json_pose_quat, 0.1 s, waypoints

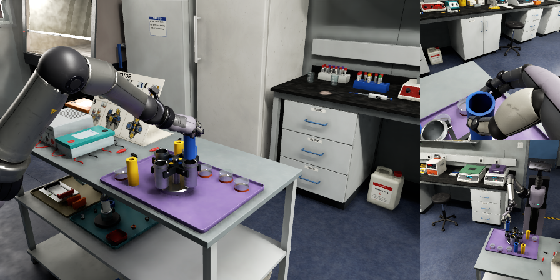R 608 -229 223, 60 38 -70, 53 -85 -1, 30, tips 13 16 104, 20 59 105, 5 59 105, -8 35 49. Base. Camera -168 -946 627, 72 59 -38, 63 -77 0
{"arm": {"position": [0.608, -0.229, 0.223], "rotation": [0.111, -0.886, -0.253, -0.371], "gripper": 0.030, "thumb": [0.013, 0.016, 0.104], "index": [0.020, 0.059, 0.105], "middle": [0.005, 0.059, 0.105], "ring": [-0.008, 0.035, 0.049]}, "base": [0.000, 0.000, 0.000]}

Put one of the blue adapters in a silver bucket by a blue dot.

{"arm": {"position": [0.609, -0.230, 0.219], "gripper": 0.017, "thumb": [0.014, 0.032, 0.101], "index": [0.019, 0.051, 0.104], "middle": [0.005, 0.053, 0.103], "ring": [-0.008, 0.035, 0.048]}, "base": [0.000, 0.001, 0.000]}
